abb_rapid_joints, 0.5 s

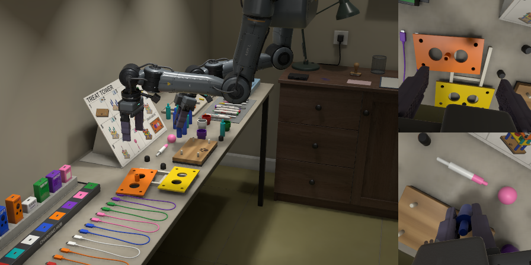R joints 0 -1 -37 87 2 -68 -3, 404 34 116, 26 20 -94, 62 -79 0, 21. L joints 6 2 11 93 6 -99 -17, 460 341 187, 0 0 -100, 0 -100 0, 94. Torso joints 638. Base. Camera -352 2002 926, 30 -88 -37, -95 -32 0
T_ROB_R: MoveAbsJ [-0.4,-0.9,-37.1,86.9,2.0,-68.0,-3.2], vmax, fine, tool0;
T_ROB_R: g_MoveTo 20.9;
T_ROB_L: MoveAbsJ [6.2,2.3,10.6,92.8,6.4,-99.4,-17.2], vmax, fine, tool0;
T_ROB_L: g_MoveTo 94.0;
Set_torso [638.3];
Set_base [0.0,0.0,0.0];

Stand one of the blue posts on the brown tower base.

T_ROB_R: MoveAbsJ [2.8,-4.9,-50.2,80.8,7.3,-67.0,-1.4], vmax, fine, tool0;
T_ROB_R: g_MoveTo 17.1;
T_ROB_L: MoveAbsJ [6.2,2.2,10.6,92.8,6.4,-99.4,-17.2], vmax, fine, tool0;
Set_base [-0.1,-0.3,0.0];
